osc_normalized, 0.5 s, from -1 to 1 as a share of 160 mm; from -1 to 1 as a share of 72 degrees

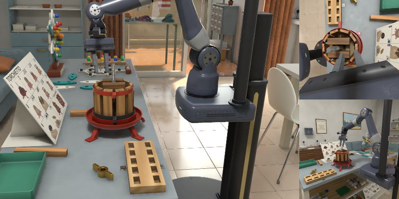R 514 129 250, -9 32 -94, 96 28 0, 32. Base. Camera 493 1378 587, -13 -93 -35, -99 13 2

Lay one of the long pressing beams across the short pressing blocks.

[0.400, 0.611, -0.274, -0.205, -0.134, 0.415, 0.43, 0.000, 0.000, 0.000]
